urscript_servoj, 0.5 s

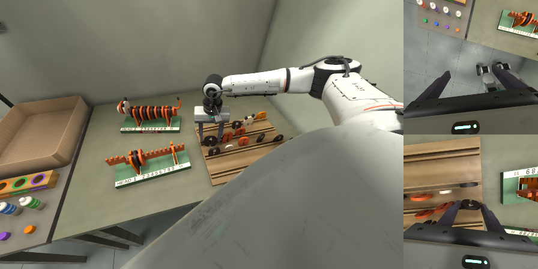R joints 72 62 -89 99 -101 77 -104, 444 -339 65, 0 0 -100, 60 80 0, 66. L joints 116 64 -89 118 -68 106 -123, 360 280 344, 0 0 -100, 0 -100 0, 128. Torso joints 372. Base. Head -38 49. Camera 131 -48 588, 51 -40 -76, -61 -79 0
servoj([1.2535, 1.0812, -1.5510, 1.7331, -1.7614, 1.3417, -1.8205]) # right
rq_move(123) # right
servoj([2.0204, 1.1162, -1.5511, 2.0596, -1.1886, 1.8441, -2.1430]) # left
rq_move(0) # left
set_torso([0.372])
set_base([0.000, 0.000, 0.0000])
set_head([-0.6609, 0.8607])

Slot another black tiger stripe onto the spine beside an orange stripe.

servoj([1.2186, 1.0676, -1.5657, 1.7101, -1.7851, 1.2974, -1.8212]) # right
set_base([0.000, 0.000, -0.0004])
